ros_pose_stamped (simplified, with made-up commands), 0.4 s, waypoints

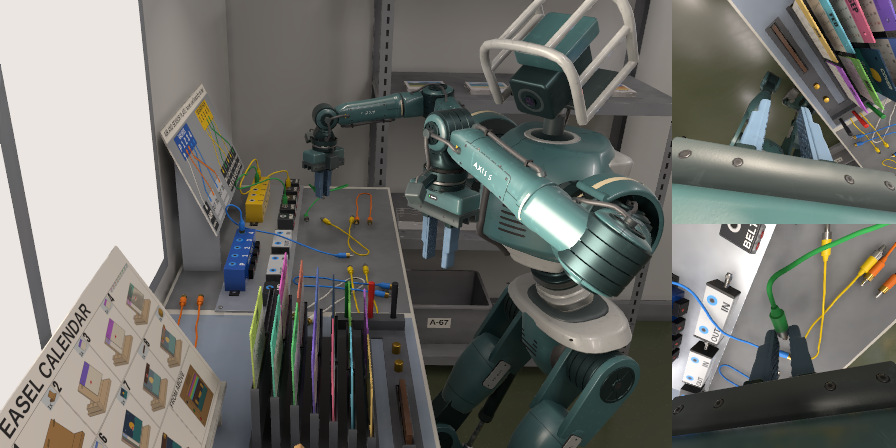R 306 -584 143, 3 2 -100, -91 -42 -4, 14. L 331 165 322, 0 1 -100, 34 -94 -1, 32. Base. Camera 785 1030 807, -28 -87 -41, -95 30 2
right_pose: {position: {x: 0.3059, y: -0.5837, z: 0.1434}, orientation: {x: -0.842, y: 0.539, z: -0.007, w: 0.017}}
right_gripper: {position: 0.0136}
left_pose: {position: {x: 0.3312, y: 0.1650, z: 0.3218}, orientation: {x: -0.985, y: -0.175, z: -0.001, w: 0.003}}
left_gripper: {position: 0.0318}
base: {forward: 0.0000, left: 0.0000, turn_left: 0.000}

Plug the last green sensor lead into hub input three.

right_pose: {position: {x: 0.2962, y: -0.5505, z: 0.0776}, orientation: {x: -0.824, y: 0.550, z: 0.108, w: 0.079}}
right_gripper: {position: 0.0069}
left_pose: {position: {x: 0.3313, y: 0.1649, z: 0.3216}, orientation: {x: -0.985, y: -0.175, z: -0.001, w: 0.003}}
base: {forward: 0.0001, left: 0.0001, turn_left: 0.000}
